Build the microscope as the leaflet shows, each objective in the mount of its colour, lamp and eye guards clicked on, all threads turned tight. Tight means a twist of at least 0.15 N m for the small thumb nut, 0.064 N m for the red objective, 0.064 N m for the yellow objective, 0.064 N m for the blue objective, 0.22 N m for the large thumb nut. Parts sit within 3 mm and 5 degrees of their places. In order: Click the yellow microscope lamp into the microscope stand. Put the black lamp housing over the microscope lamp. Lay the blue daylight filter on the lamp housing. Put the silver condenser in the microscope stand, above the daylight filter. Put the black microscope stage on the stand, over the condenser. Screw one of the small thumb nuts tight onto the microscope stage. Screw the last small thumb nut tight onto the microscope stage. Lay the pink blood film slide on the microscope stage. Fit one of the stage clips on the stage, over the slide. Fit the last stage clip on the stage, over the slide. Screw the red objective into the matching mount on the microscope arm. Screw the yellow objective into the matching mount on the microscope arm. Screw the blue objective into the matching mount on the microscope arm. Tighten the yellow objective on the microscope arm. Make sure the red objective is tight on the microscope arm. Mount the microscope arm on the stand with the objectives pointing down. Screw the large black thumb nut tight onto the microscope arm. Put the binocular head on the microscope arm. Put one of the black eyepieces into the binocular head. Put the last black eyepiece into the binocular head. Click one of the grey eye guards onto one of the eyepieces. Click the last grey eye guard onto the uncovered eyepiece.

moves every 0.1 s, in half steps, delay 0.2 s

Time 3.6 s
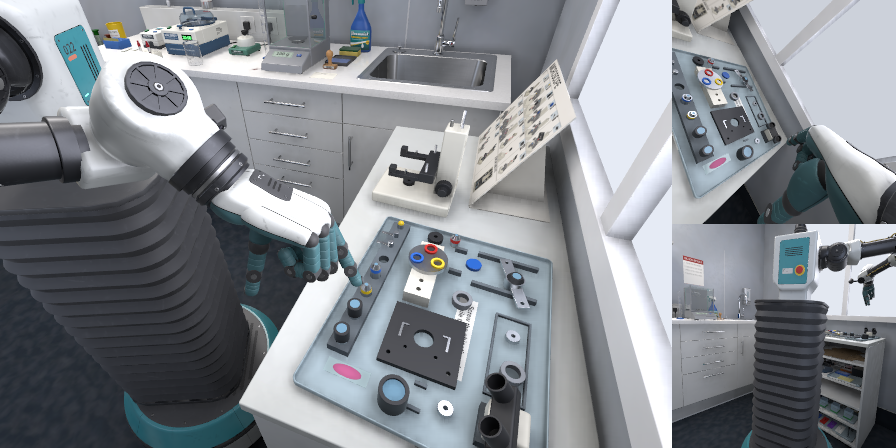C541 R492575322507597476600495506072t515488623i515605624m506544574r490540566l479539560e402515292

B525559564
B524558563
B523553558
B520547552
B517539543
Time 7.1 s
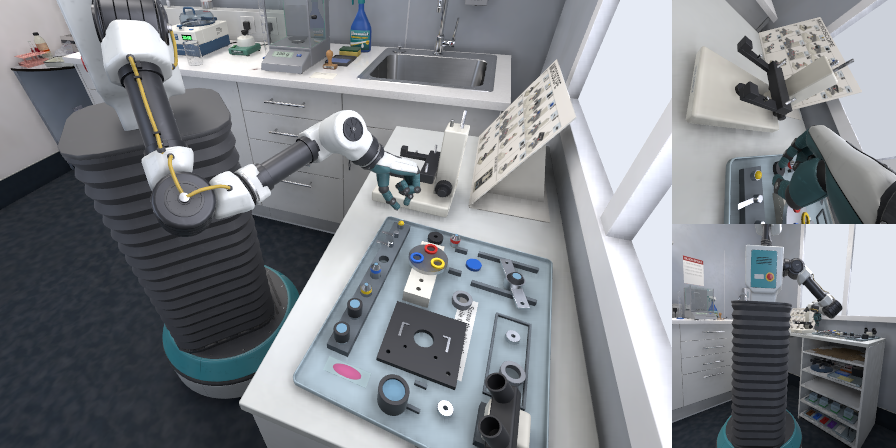C541 R533621405521595475591491541013t515528624i516567625m506544574r490540566l479539559e431590371

R504514503498500502500
hold
R500500502
hold
hold
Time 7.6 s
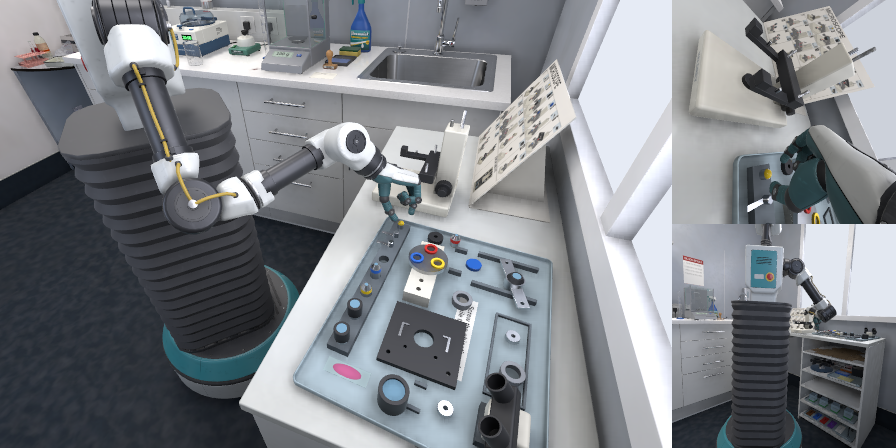C541 R534626405519594473591493540017t515524624i515569625m506544574r490540566l479539560e431594375

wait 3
R497494504
hold
R498494502
hold
hold
R500498502
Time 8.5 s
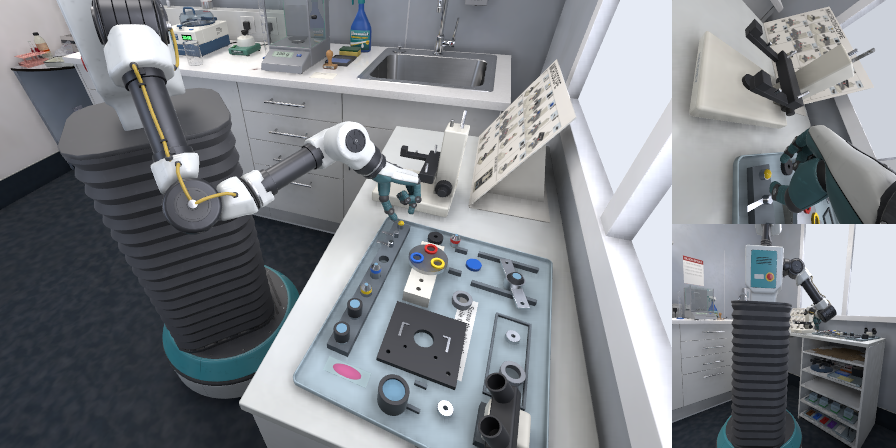C541 R533625405519594473591493540017t515524624i515569625m506544574r490540566l479539560e431594375

R500504502
R500514502500502500500
R500522502
R500526502
R500524502
R500518502
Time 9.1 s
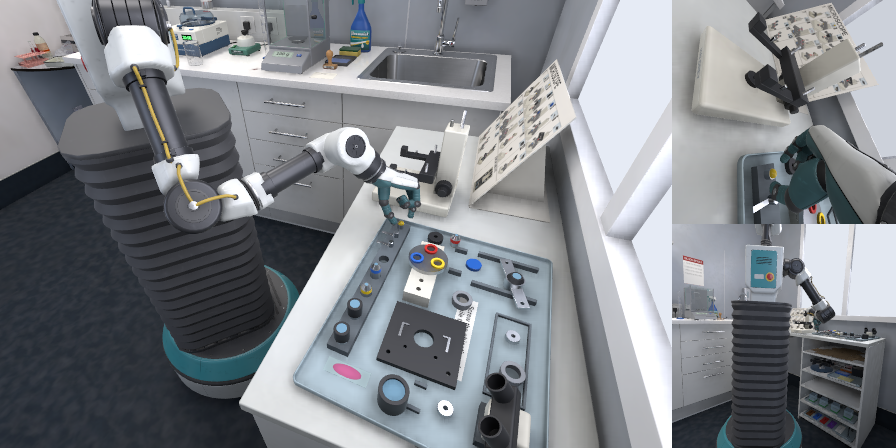C541 R534630405519594473592493539017t515524624i515569625m506544574r490540566l479539560e430596378

R500510502
hold
hold
hold
Rt501504500i500495500
hold
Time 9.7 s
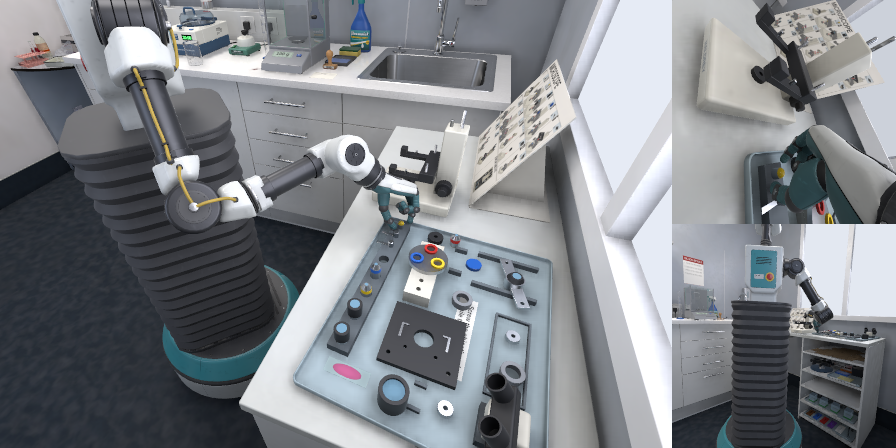C541 R534633405519594473592493539017t514525624i515569625m506544574r490540566l479539560e429597379

Ri500495500
Rt501504500i500495500
Ri500495500
Rt500504500i500495500
Rt501504500i501494500
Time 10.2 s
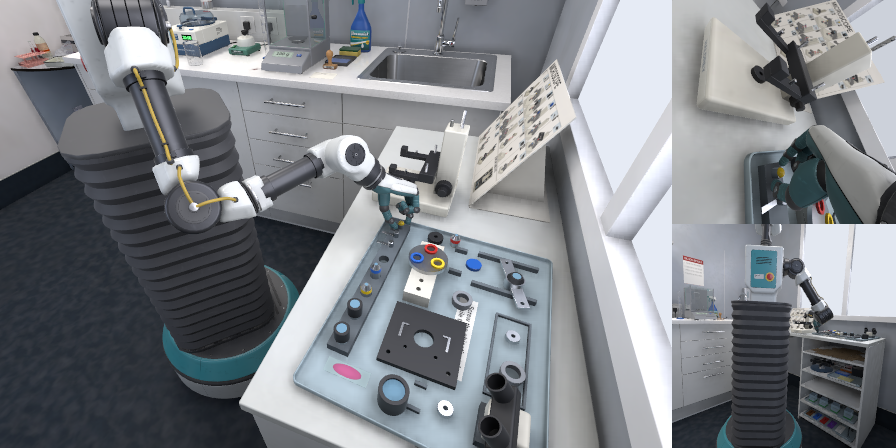C541 R534633405519594473592493539010t514528624i516562626m506544574r490540566l479539560e429597379

Rt501504500i501494500
Rt501502500
Rt502506498i501494497r500500499l500500499
Rt502513496i502488495m500500497r500500497l501500497
Rt503518494i503484493
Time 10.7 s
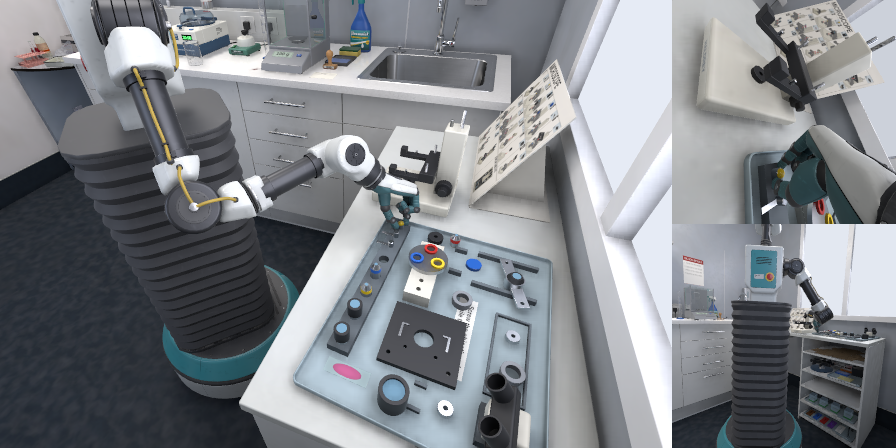C541 R534633405519594473592493539006t514530624i516557626m506544574r490540566l479539559e429597379

R500494502i502485494m500500497r500500497l501501497
R500486502i502484494m500500497r500500497l501500497
R499468504t503511497i501489496m500500497l500500498
R499446506t502507499i501493498m500500497r500500497l500500498
R505424521498508498500m500500497l500500498
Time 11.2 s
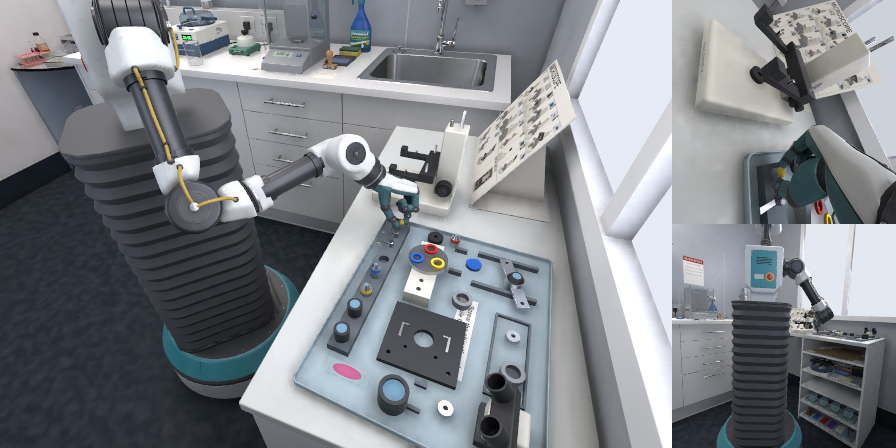C541 R534630405519594473592493539004t514531624i516557625m506544569r490540561l479539555e430597378

R512408544499516496500m500500497r500501497l500501498
R519402571499524494500t501509497m500500497
R526408590499528496500m500500497l500501499
R530430605500530498500t501510497i501490496m500501498r499501499l500501499
R533456617502530502500t501511497i502488496m500501498r499501499
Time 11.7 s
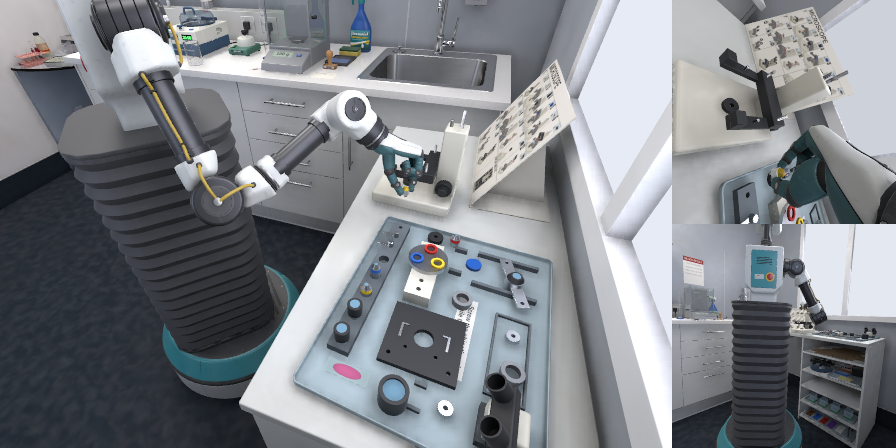C541 R537609417518594470596490525005t515531624i516557626m506544565r490541558l479540552e441603399

R531486617499524504500t501513496i502487495l500501499
R529510611499518506500t501512497i502489496r500501499
R521532582499512504500t501510498i501491497
R510550544t501507499i501493498r500501499
R502560514500502500500t501507498
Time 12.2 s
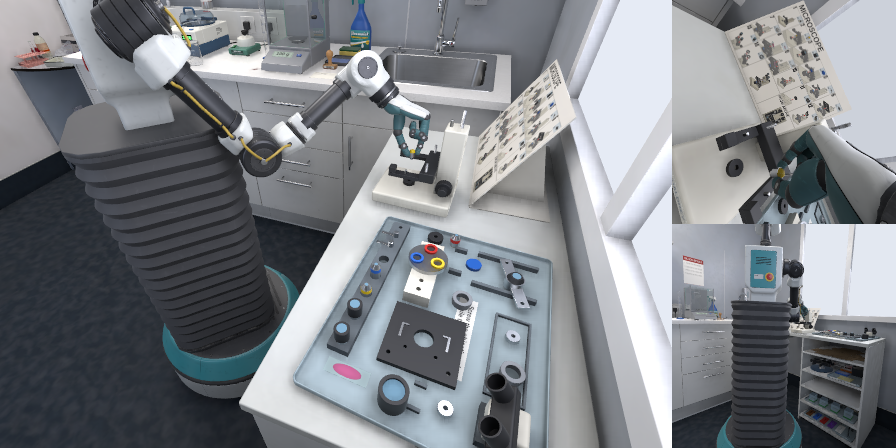C541 R545607444508594468600493506005t514531624i516557625m506545563r490542556l478542551e449600441

R497562504
R498548502m500500501
R498536502
R498520502
hold
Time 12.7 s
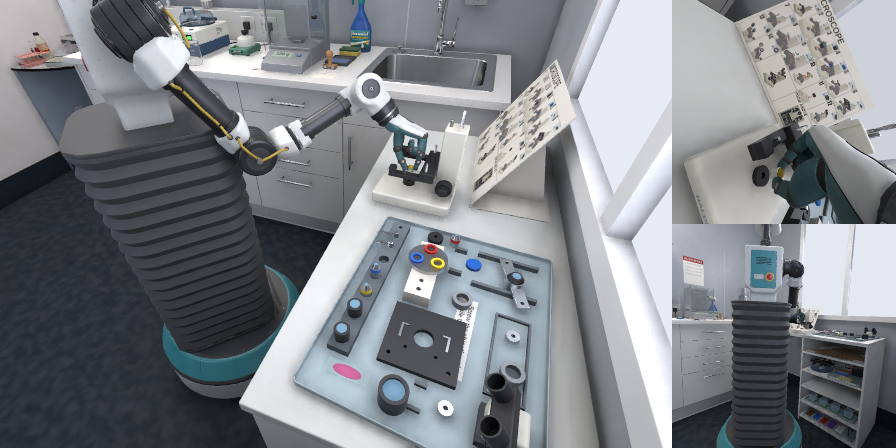C541 R546621446508594468600493505005t514531624i516557626m507545564r490543556l478542551e445602441

R498500500
hold
hold
R494496501503500496500
R492496501503500494500
R494502501
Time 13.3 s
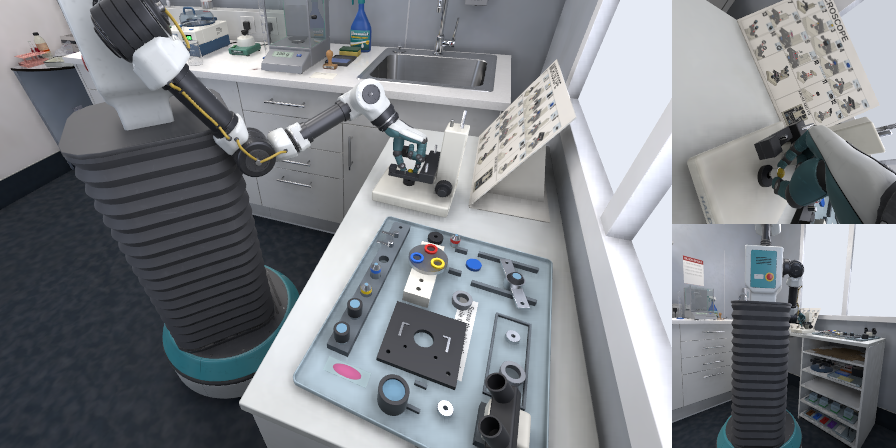C541 R546623446508594468600493505005t514531624i516557626m507545564r490543556l478542551e444603440

R498506500
R498512500
R498510500
R496508501t501508498i501492497
R496506501500500500500t502510498i502490497m500500499
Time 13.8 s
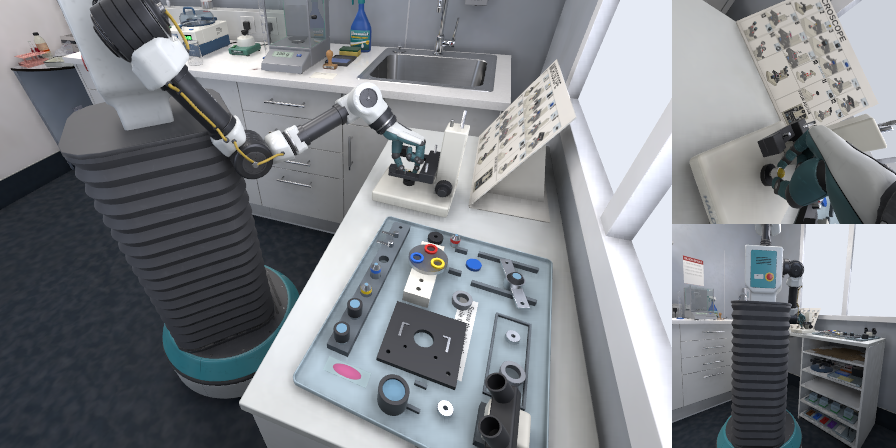C541 R545624446510594469599491505005t514531624i516557626m507545564r490543556l478542551e443604440

Rt502511497i502488495
Rt503512497i502486495
Rt503514496i502484494
R496500501t504516495i503483493
R496494501
